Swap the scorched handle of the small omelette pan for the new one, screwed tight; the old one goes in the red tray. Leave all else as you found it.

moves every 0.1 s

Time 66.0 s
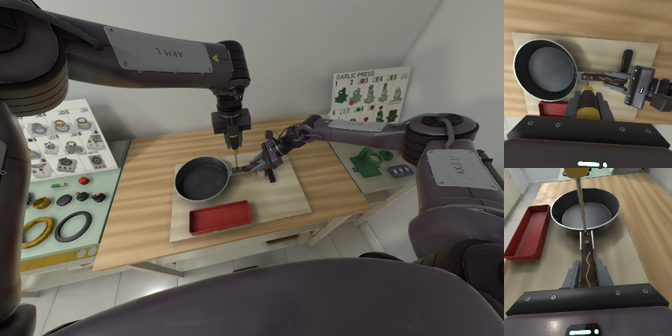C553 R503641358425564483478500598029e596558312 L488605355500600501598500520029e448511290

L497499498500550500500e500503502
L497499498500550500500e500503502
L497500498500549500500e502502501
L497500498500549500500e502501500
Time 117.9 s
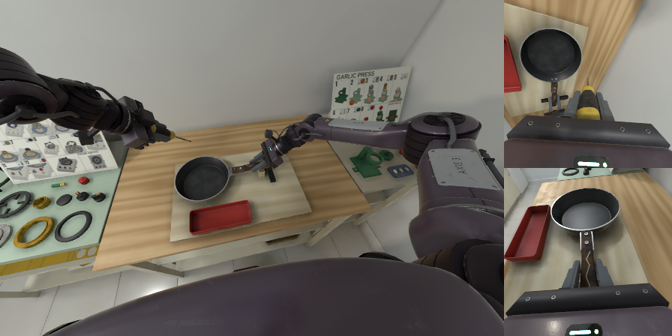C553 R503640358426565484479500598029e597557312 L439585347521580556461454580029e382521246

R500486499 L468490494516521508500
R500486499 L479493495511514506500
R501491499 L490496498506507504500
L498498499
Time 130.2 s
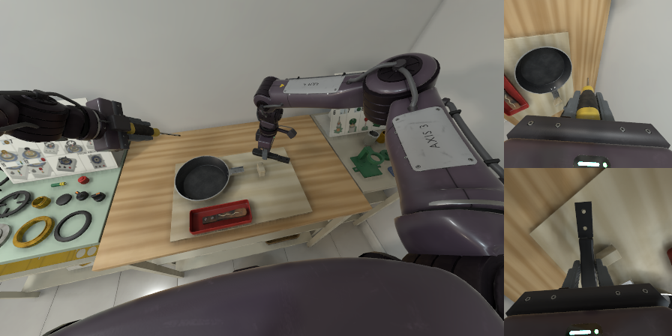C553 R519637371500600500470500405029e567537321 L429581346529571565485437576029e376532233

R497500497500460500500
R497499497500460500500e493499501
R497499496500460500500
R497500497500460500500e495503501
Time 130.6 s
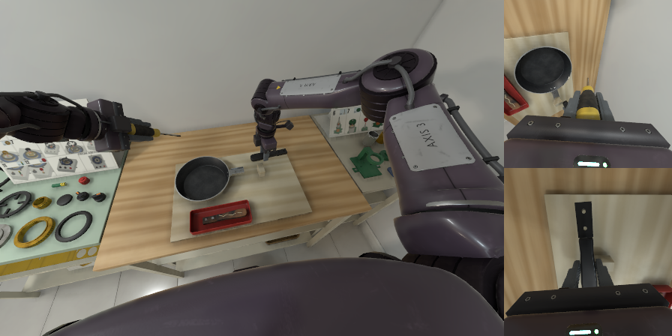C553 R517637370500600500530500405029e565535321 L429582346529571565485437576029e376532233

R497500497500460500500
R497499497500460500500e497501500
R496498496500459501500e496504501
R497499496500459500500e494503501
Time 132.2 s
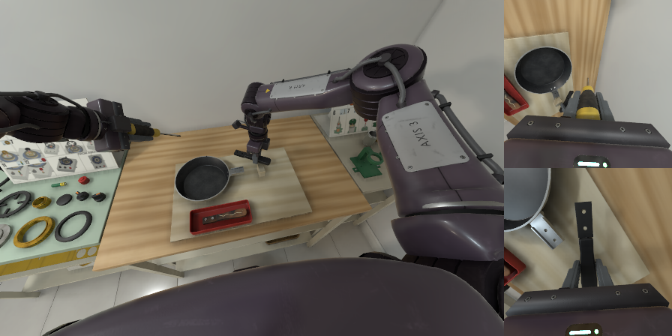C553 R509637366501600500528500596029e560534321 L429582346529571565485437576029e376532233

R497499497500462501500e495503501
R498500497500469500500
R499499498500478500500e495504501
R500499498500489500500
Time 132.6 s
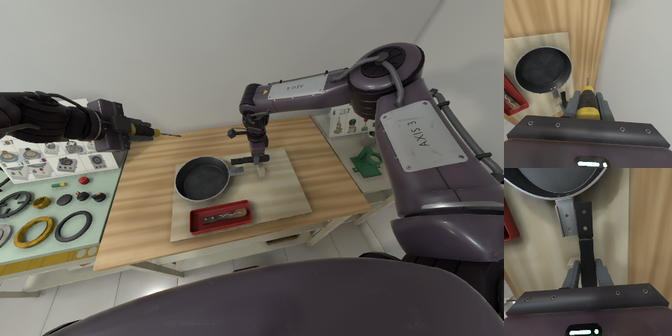C553 R508638365500600500481500598029e560535321 L429582346529571565485437576029e376532233

hold
hold
R503501496507499501500
R504503493514498503500
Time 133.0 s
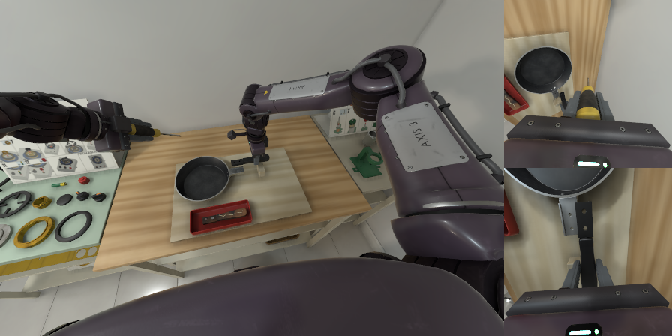C553 R508638364500600504478496597029e562534321 L429582346529571565485437576029e376532233

R504504490517499504500
R503504488516500504500
R502504489510500503500
R502504493
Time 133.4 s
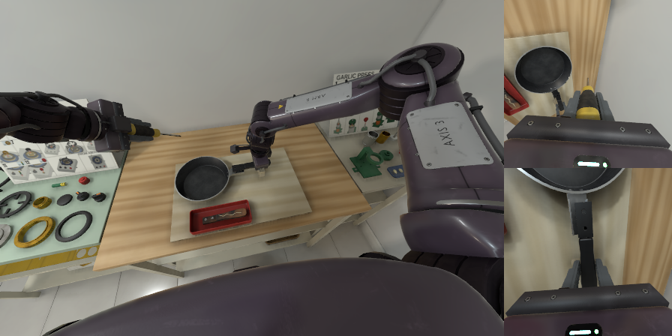C553 R509640361494597525478474594029e572534320 L429582346529571565485437576029e376532233

R502503495
R502501496
R502500497499500500500
R502500497497500499500
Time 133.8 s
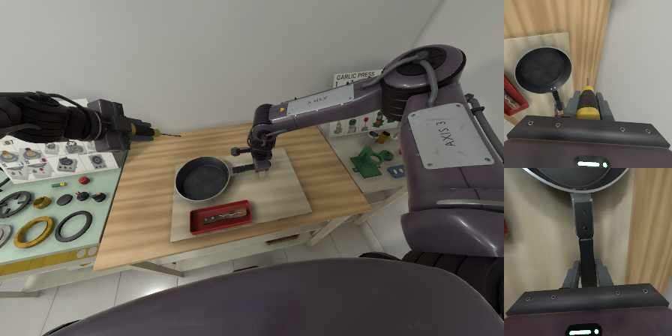C553 R509641359494597525478474594029e573534320 L429582346529571565485437576029e376532233

R501501498491500498500
R501502499485499497500
R500502500485499496500
R500501499487500497500
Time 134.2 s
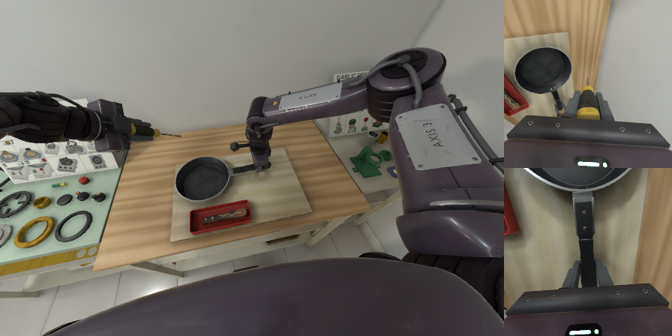C553 R509642359498600509476490597029e566536321 L429582346529571565485437576029e376532233

R501501499
R502500499498500500500
hold
R501499499
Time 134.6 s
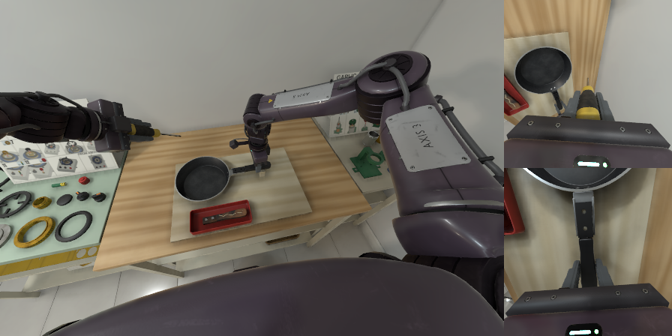C553 R509643359500600500476500597029e564537322 L429582346529571565485437576029e376532233

hold
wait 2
R501500499500500500513
hold
hold
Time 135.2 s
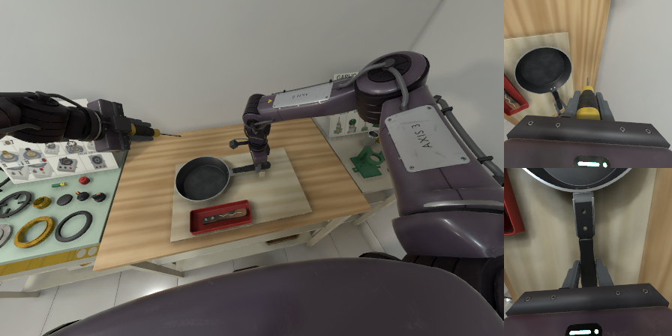C553 R509643359500600500476500597029e564537322 L429582346529571565485437576029e376532233

hold
hold
hold
R501499499
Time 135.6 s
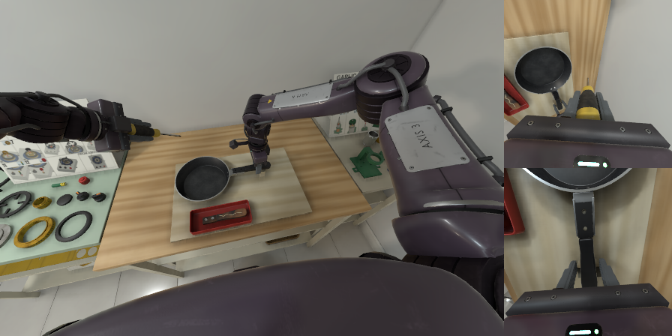C553 R509643359500600500476500597042e564537322 L429582346529571565485437576029e376532233

hold
hold
hold
R501488499
R499478496500500500482
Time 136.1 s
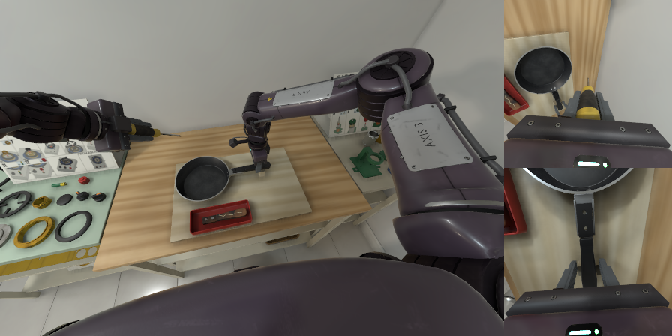C553 R509639359500600500476500597042e564536321 L429582346529571565485437576029e376532233

R490481485
R480490472
R474499464
R472504461500501500500
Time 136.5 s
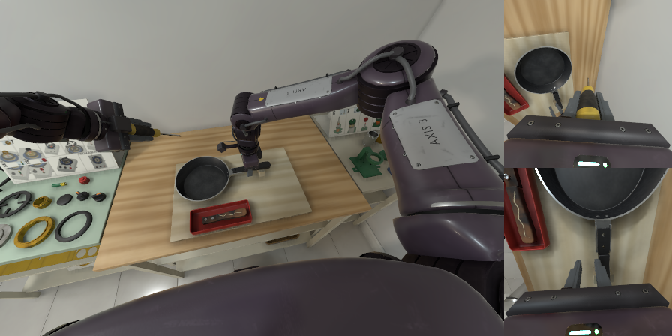C553 R501636349500600500476500597024e562533321 L429582346529571565485437576029e376532233

R472506461
R472506461
R472506461
R472506461
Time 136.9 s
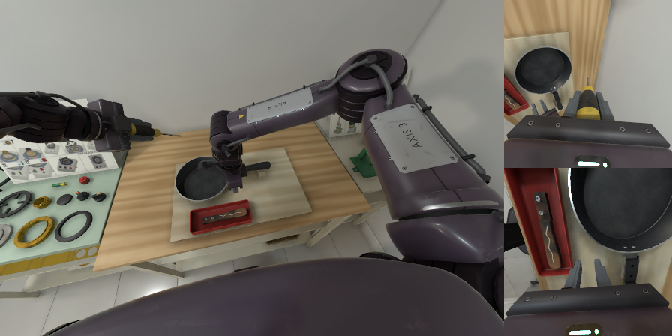C553 R487639330500600500477500597024e554536322 L429582346529571565485437576029e376532233

R472506461
R472506461
R473506462
R474505465
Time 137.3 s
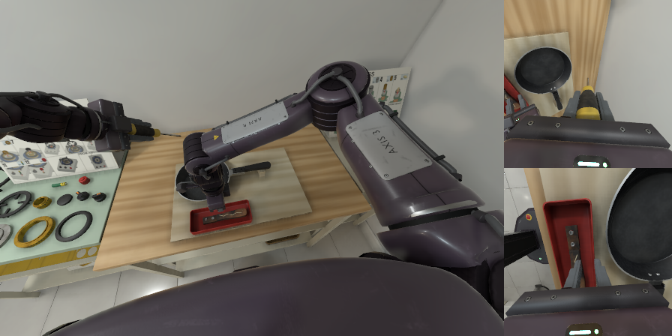C553 R476642315500600500477500597024e542540320 L429582346529571565485437576029e376532233

R480504472
R486502481
R494501490
R500500496
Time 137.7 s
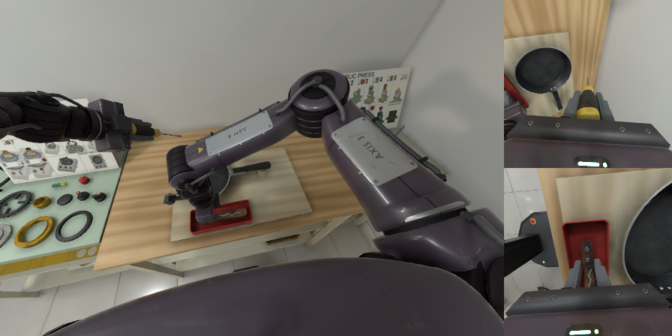C553 R469643306500600500477500597024e534542318 L429582346529571565485437576029e377532233

hold
hold
R502507499
R502514499500501500500
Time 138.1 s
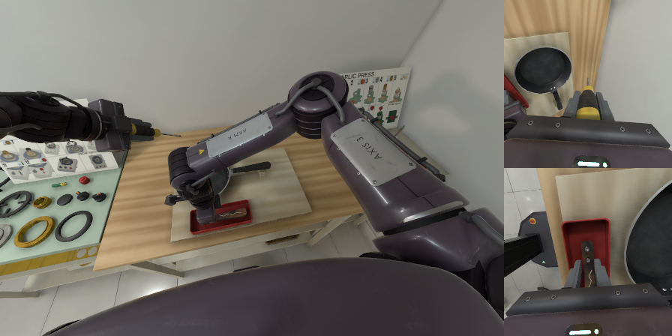C553 R469646306500600500478500597024e534543318 L429582346529571565485437576029e377532233

R502513499
R501509500
hold
R501501499
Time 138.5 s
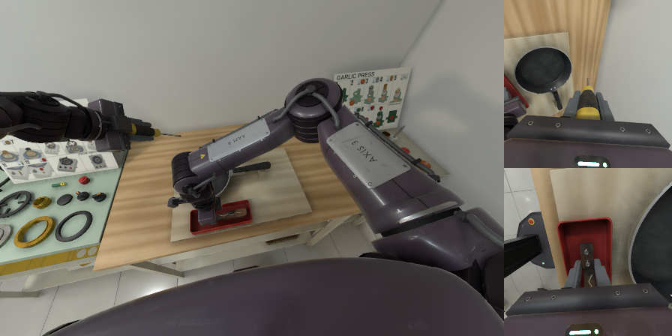C553 R469649306500600500478500598024e534545318 L429582346529571565485437576029e377532233

R501499499500500500476
hold
R501499499
hold
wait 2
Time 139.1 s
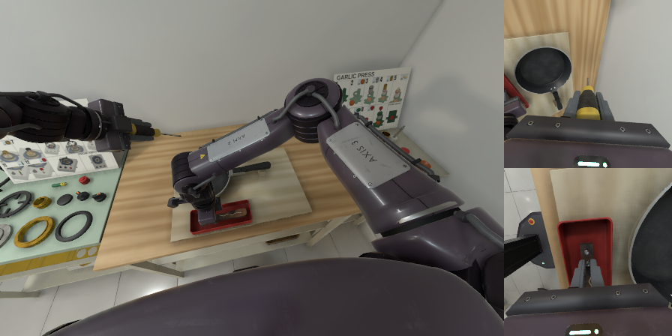C553 R469649306500600500478500598008e533545318 L429582346529571565485437576029e377532233

hold
hold
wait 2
R501487499
R502473500
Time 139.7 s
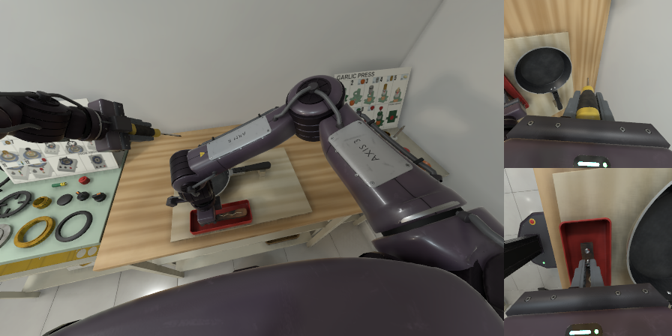C553 R469645306500600500478500598008e534544318 L429582346529571565485437576029e377532233

R505467505e507478500
R508468512
R515477527
R523487541
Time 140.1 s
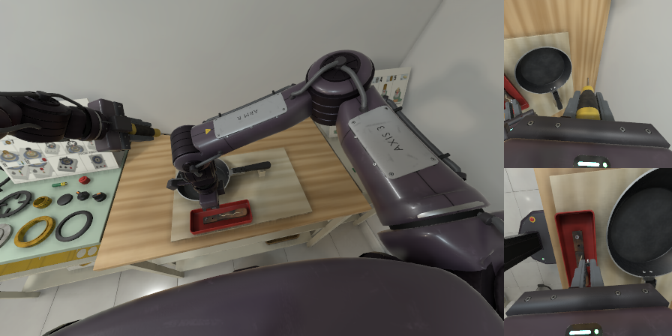C553 R474634315501600500478500598008e540535320 L429582346529571565485437576029e377532234

R526493547
R526495548
R526496547
R526497547
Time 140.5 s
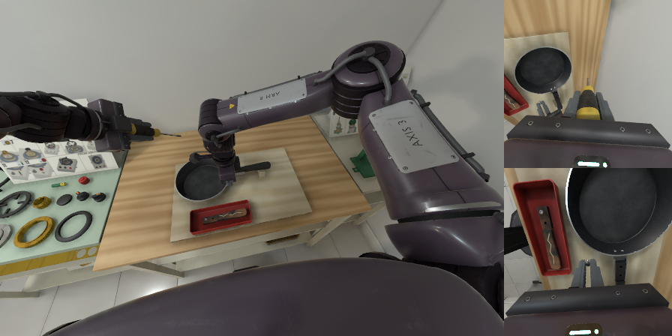C553 R483632334500600499478501598008e550533320 L429582346529571565485437576029e376532233

R526498547
R525500545
R519503534
R513505521
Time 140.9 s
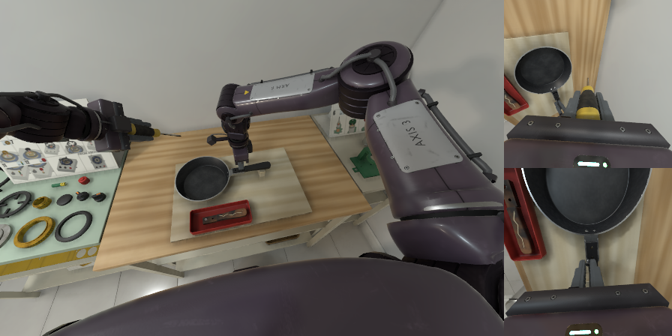C553 R493633353500600499478501598008e554533321 L429582346529571565485437576029e376532233

R507504509
R502500502
R501499499
hold
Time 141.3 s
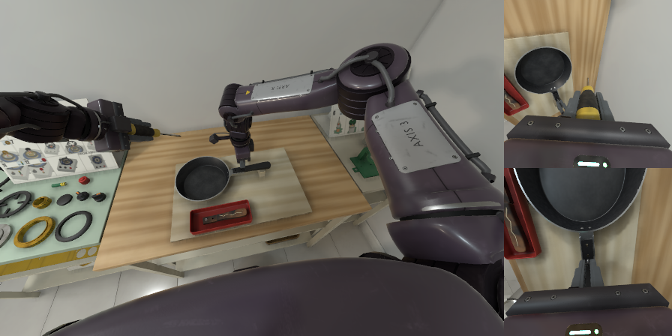C553 R494634356501600500478500598008e554534321 L429582346529571565485437576029e376532233

hold
hold
R499504499500501501500
R497507499
R498507499
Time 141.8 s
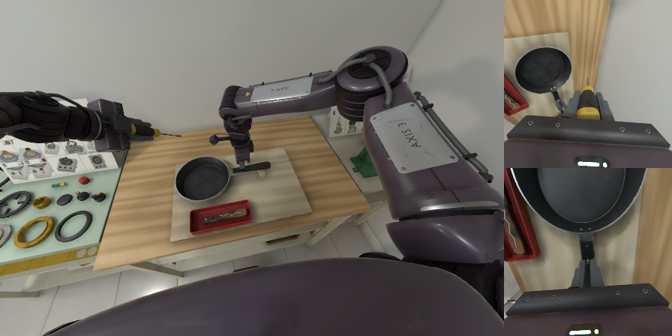C553 R493635356500600500479500598008e553535321 L429582346529571565485437576029e376532233

R500504499
R501503499
R501503499
hold
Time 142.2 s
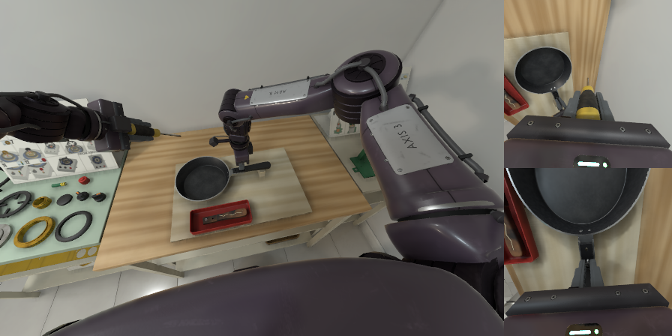C553 R493637356500600500479500598008e553536321 L429582346529571565485437576029e376532233

hold
hold
R501501499
R501504499
R502505499
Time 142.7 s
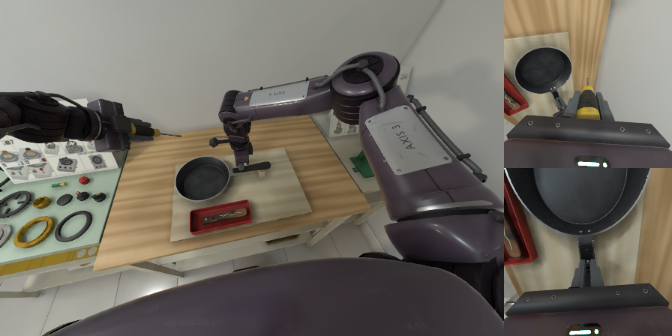C553 R493639356500600500479500598008e552537322 L429582346529571565485437576029e376532233

R502504498500500500512
hold
hold
hold
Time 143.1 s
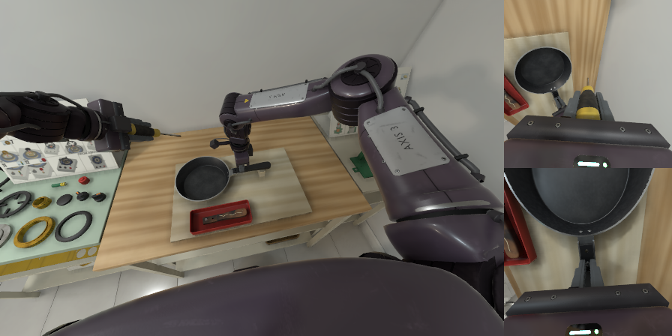C553 R493640355500600500479500598010e552538322 L429582346529571565485437576029e376532233

hold
hold
hold
hold
R499488497501500500504
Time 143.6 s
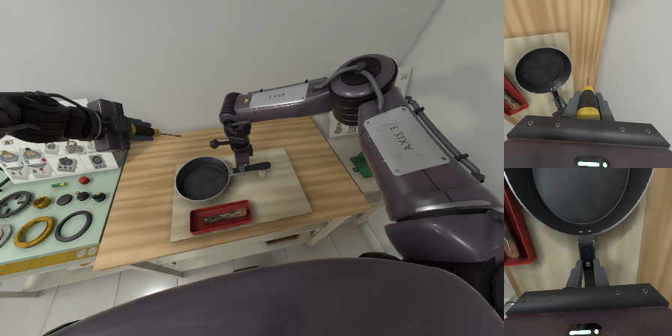C553 R493639355500600500479500598020e552538322 L429582346529571565485437576029e376532233

R496479491
R488486476
R479498462
R476504456
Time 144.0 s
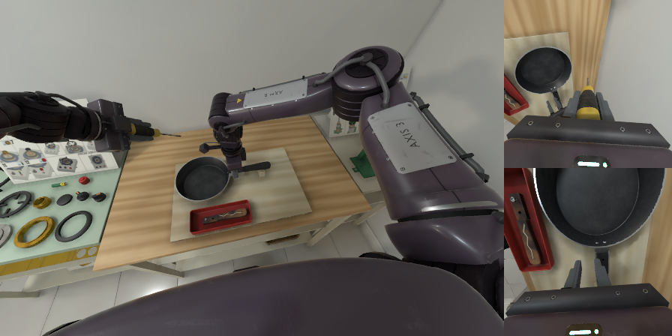C553 R487635346500600501479499598024e551535321 L429582346529571565485437576029e376532233

R475505456499499500500
R475505456
R475504455
R475504455
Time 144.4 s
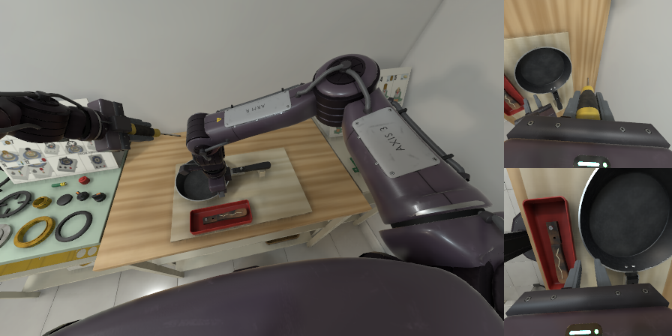C553 R475637324500600500478500598024e544537320 L429582346529571565485437576029e376532233

R475504456
R476504457
R478506460e472506491
R485510473
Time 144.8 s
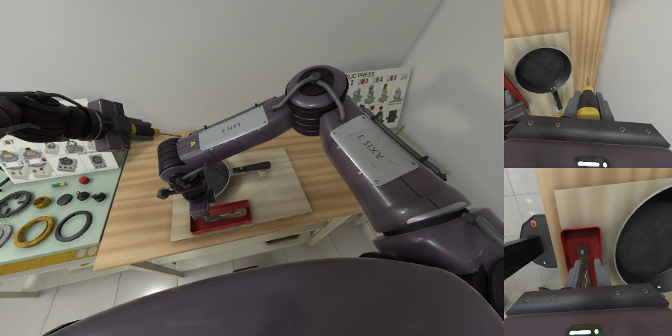C553 R464640307500600500478500598024e532540317 L429582346529571565485437576029e377532233

R494513487
R499509495
hold
hold
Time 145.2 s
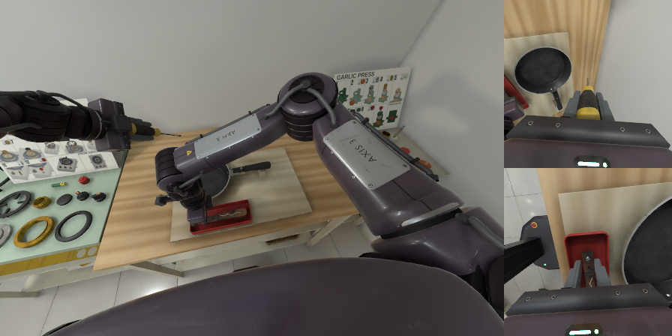C553 R463643305500600500478500598024e529542316 L429582346529571565485437576029e377532233

hold
R501506499
R501513499
R501514499
